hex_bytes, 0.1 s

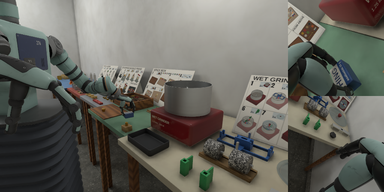R -159 103 227, 0 100 0, 99 0 10, 81, tips 13 -10 103, 18 89 104, 3 90 105. L -93 299 817, 8 100 3, -91 8 -41, 29, tips 13 -11 104, 12 -68 105, 5 -36 56. Base. Camera 364, -1 24 97, 100 2 0

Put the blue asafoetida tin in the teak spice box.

8008008008008008000008008008008008008008008008007BF7DE77280380A870D4B800800800800800800800800800800800800
